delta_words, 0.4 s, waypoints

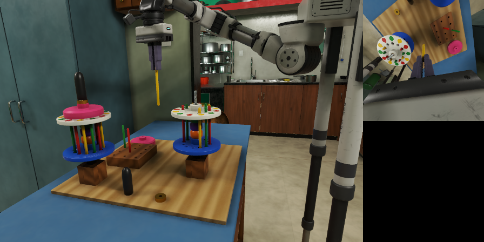R -81 15 762, 0 100 0, -83 0 55, 7. Base. Camera 1172, -1 25 97, 100 4 0

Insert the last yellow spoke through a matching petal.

R right 63 up 28 near 62 close 7
